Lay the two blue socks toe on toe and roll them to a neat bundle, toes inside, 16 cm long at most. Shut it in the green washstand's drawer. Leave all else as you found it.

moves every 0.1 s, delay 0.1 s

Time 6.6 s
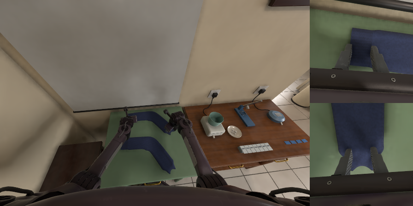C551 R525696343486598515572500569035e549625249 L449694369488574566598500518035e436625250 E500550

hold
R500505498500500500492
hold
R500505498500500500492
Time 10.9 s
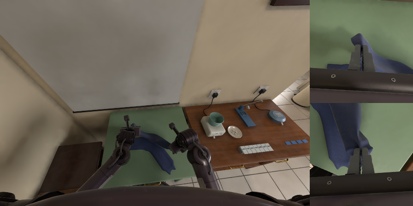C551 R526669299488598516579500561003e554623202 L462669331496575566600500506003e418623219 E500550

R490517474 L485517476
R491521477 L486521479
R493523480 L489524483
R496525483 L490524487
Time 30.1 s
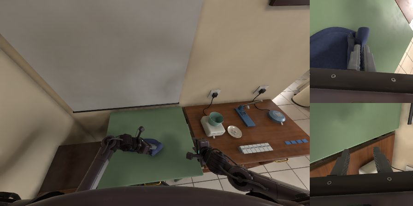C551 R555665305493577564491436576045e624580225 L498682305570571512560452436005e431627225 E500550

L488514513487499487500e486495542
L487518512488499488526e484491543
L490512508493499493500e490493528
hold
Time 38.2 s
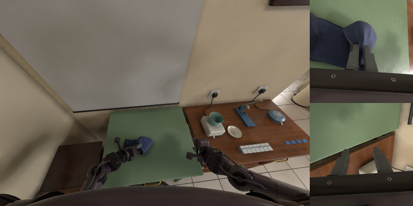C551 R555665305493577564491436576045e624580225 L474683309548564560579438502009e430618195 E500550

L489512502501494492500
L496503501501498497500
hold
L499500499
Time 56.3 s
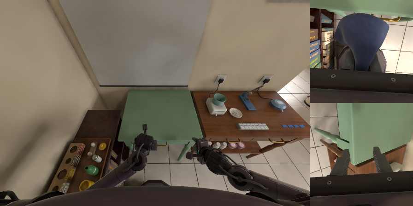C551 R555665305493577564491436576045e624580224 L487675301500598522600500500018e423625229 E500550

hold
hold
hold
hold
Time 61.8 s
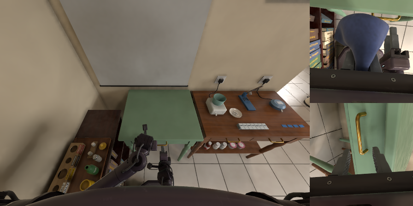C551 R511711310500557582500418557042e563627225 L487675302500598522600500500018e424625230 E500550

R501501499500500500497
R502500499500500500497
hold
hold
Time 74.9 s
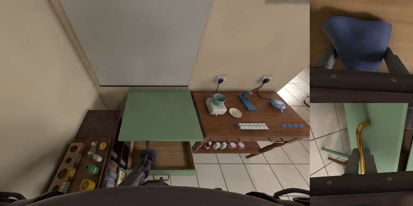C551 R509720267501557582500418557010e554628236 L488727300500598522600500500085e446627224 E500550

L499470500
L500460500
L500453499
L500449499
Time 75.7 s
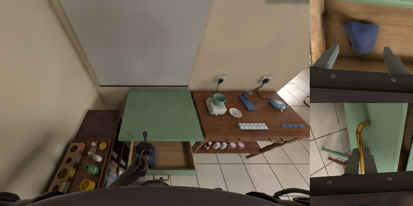C551 R509720267501557582500418557010e554628236 L486691300500598522600500500085e433627220 E500550

L468464499
L459467499
L462474499
L479487499
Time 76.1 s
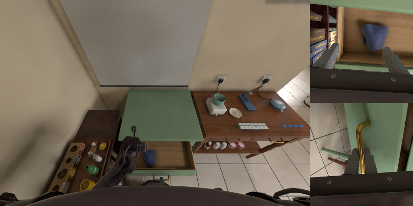C551 R509720267501557582500418557010e554628236 L471676300500598522600500500085e423624216 E500550

hold
L500500500
hold
hold
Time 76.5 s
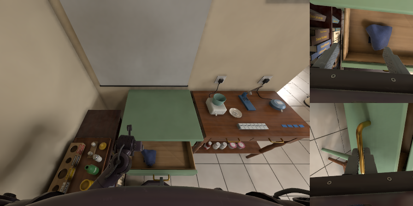C551 R509720267500557582500418557010e554628236 L468674300500598522600500500085e423623213 E500550

hold
L501499499
L502499499
hold
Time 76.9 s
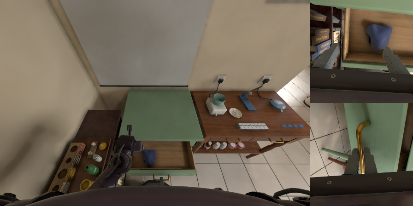C551 R509720267500557582500418557010e554627236 L468674300500598522600500500085e422623213 E500550

hold
R500501511e505500502
R500501525e510499506
R501501542e512498515
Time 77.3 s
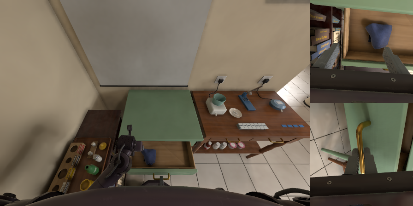C551 R509720271500557582500418557010e555628237 L468674300500598522600500500085e422623214 E500550

R501501553
R501501558
R501501557
R501501556
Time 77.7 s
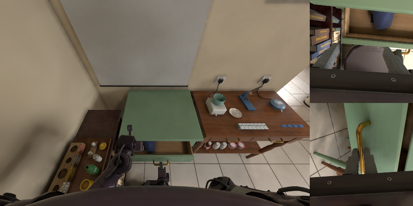C551 R509720293500557582500418557010e560626245 L468674300500598522600500500085e422623214 E500550

R501501555
R501501548e497494520
R501501538
R501501527
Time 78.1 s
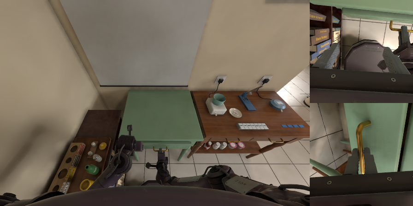C551 R509720315500557582500418557010e561623254 L468674300500598522600500500085e422623214 E500550

R500501517
R500501510
R500501506
R500501504
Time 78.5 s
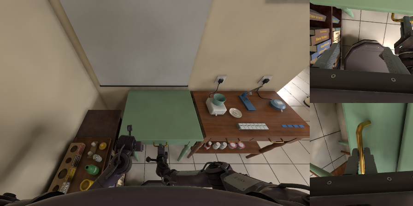C551 R509720322500557582500418557010e559622257 L468674300500598522600500500085e422623213 E500550

R500501503
R500501503
hold
R500501502
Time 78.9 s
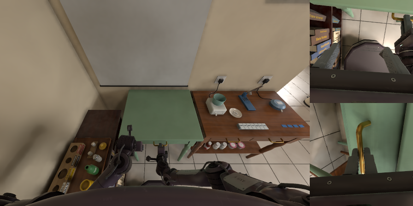C551 R509720323500557582500418557010e559622257 L468674300500598522600500500085e422623213 E500550

hold
R500501502
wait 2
R500500500500500500500
hold
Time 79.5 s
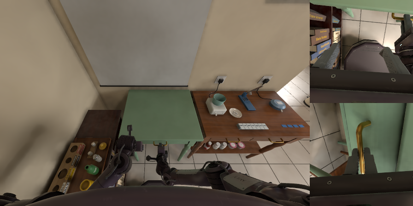C551 R509720323500557582500418557010e559622257 L468674300500598522600500500085e422623213 E500550

hold
hold
R500499499
L500500499
hold
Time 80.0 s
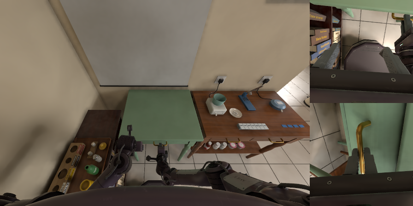C551 R509720323500557582500418557010e559622257 L468674300500598522600500500085e422623213 E500550

hold
hold
R500499499500500500526
hold
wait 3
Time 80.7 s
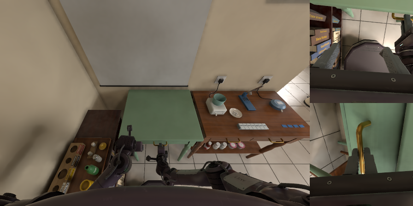C551 R509720323500557582500418557015e559622257 L468674300500598522600500500085e422623213 E500550

hold
hold
hold
R501496495
R501490487
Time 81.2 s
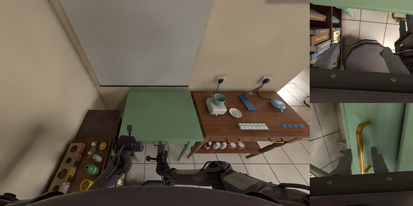C551 R509720323500557582500418557036e559622257 L468674300500598522600500500085e422623213 E500550

R500486478
R500485471
R500485464
R500486458
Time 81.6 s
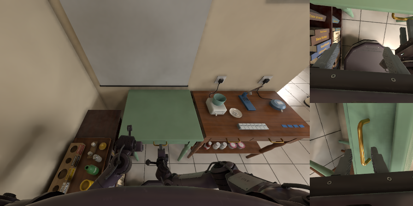C551 R509715314500557582500418557036e565622256 L468674300500598522600500500085e422623213 E500550

R501490465
R500495483
Re498500502
hold
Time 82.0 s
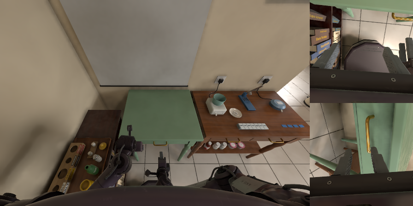C551 R509711301500557582500418557036e567623254 L468674300500598522600500500085e422623213 E500550

hold
hold
hold
hold
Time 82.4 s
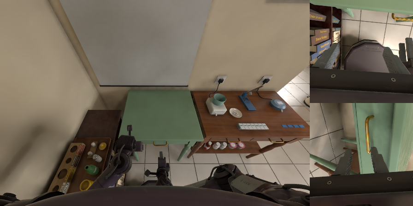C551 R509711301500557582500418557036e567622254 L468674300500598522600500500085e422623213 E500550

hold
hold
hold
hold
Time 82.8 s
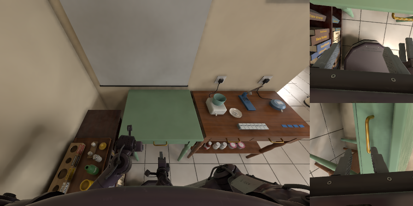C551 R509711301500557582500418557036e567622254 L468674300500598522600500500085e422623213 E500550

hold
hold
hold
hold
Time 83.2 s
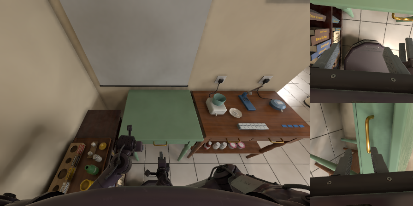C551 R509711301500557582500418557036e567622254 L468674300500598522600500500085e422623213 E500550

done
